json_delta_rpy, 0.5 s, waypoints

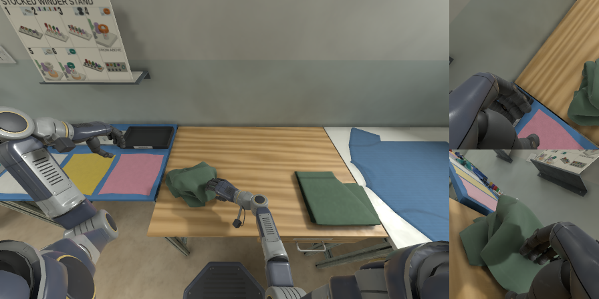R 455 58 154, 32 53 -79, 40 68 61, 53, tips 15 14 125, 21 82 126, 4 83 125, -12 83 122, -27 85 109. L 460 366 464, 8 -4 -100, -90 42 -9, 30, tips 14 -25 124, 21 -69 125, 4 -69 125, -13 -70 122, -28 -72 109. Base. Head 0 49. Camera 110 1 866, 66 0 -75, 0 -100 0

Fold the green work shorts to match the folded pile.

{"right": {"position": {"x": 4.6, "y": 8.9, "z": -2.8}, "rotation": {"roll": 0.1, "pitch": -0.2, "yaw": 0.1}, "grip": 0.64, "thumb": {"thumb_x": -0.5, "thumb_y": -8.0, "thumb_z": -0.1}, "index": {"index_x": 0.0, "index_y": -0.2, "index_z": 0.0}, "middle": {"middle_x": 0.0, "middle_y": 0.2, "middle_z": 0.0}, "ring": {"ring_x": 0.0, "ring_y": -0.2, "ring_z": 0.0}}, "left": {"position": {"x": 0.2, "y": -0.1, "z": 0.0}, "rotation": {"roll": 0.1, "pitch": 0.0, "yaw": 0.0}, "thumb": {"thumb_x": 0.1, "thumb_y": 0.2, "thumb_z": 0.0}, "middle": {"middle_x": 0.0, "middle_y": -0.1, "middle_z": 0.0}, "ring": {"ring_x": 0.0, "ring_y": -0.1, "ring_z": 0.0}, "little": {"little_x": 0.0, "little_y": -0.2, "little_z": 0.0}}, "base": {"forward": 0.1, "left": 0.1, "turn_left": 0.0}, "head": {"pan": -0.1, "tilt": 0.0}}
